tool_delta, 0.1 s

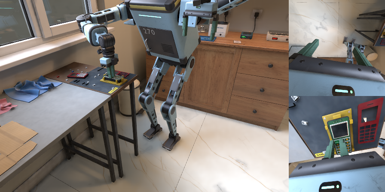R -210 481 1038, 1 100 0, 47 -1 88, 17. L 214 194 790, 0 100 0, -76 0 65, 110. Base. Camera 1288, -1 52 85, 100 3 0

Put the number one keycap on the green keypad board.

R500501494 L500500500 B500500500
